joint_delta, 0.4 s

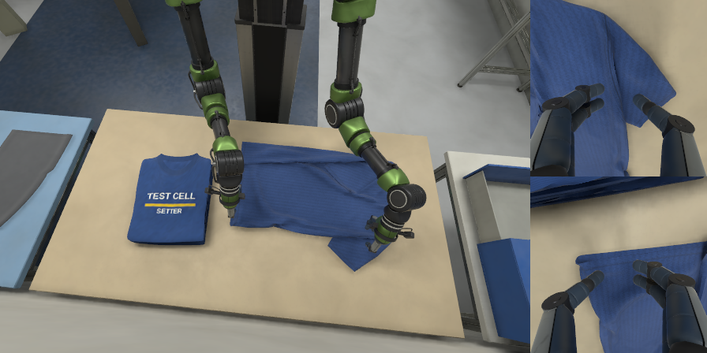R joints -24 7 99 -13 -74 -158, 517 -51 72, -10 -1 -100, -99 -2 10, 40, tips 0 -29 145, 12 28 147, -12 28 147. L joints 28 16 86 25 -71 140, 577 437 74, -1 0 -100, 98 -19 -1, 40, tips 0 29 146, 12 -28 147, -12 -28 146. Torso joints 673. Base. Camera 770 87 942, -39 -4 -92, -13 99 1

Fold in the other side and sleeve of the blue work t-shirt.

R505530422482586514499t500500500i500500500m500500500 L449577349506581487499t500500500i500500500m500500501
